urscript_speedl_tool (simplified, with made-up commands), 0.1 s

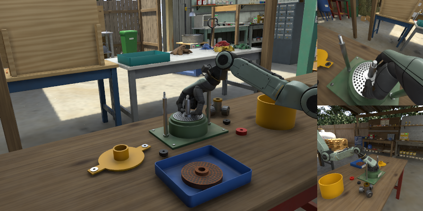R 102 382 998, -25 91 -34, -62 12 78, 22, tips 22 28 130, 23 85 131, 8 54 76, -13 52 67. Camera 459, -1 32 95, 100 4 0

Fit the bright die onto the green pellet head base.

speedl(in_tool([0.008, -0.002, -0.018, 0.00, 0.00, 0.00]), a=5)
rq_move(189)
set_thumb([0.000, 0.000, 0.000])
set_index([0.000, 0.000, 0.000])
set_middle([0.000, -0.005, 0.030])
set_ring([0.000, -0.005, 0.026])
